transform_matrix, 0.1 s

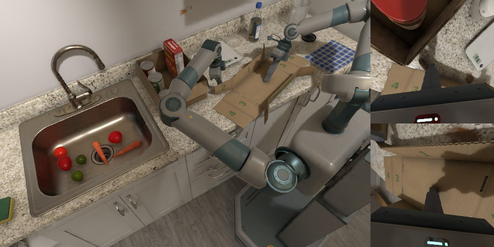R 477 -258 165, -4 51 -86, 7 -85 -52, 0. L 605 -30 208, 2 -26 -96, 66 -72 21, 0. Base. Camera -27 635 1113, 49 -33 -81, -64 -77 -8
right matrix: 0.997 0.072 -0.040 0.477 0.082 -0.853 0.515 -0.258 0.003 -0.516 -0.856 0.165; gripper: 0.000
left matrix: 0.753 0.657 0.023 0.605 0.639 -0.723 -0.262 -0.030 -0.156 0.212 -0.965 0.208; gripper: 0.000
base: 0.000 0.000 0.000

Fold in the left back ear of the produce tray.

right matrix: 0.997 0.070 -0.042 0.476 0.082 -0.863 0.499 -0.258 -0.001 -0.501 -0.865 0.147
left matrix: 0.859 0.511 0.025 0.547 0.499 -0.827 -0.257 -0.018 -0.111 0.233 -0.966 0.204
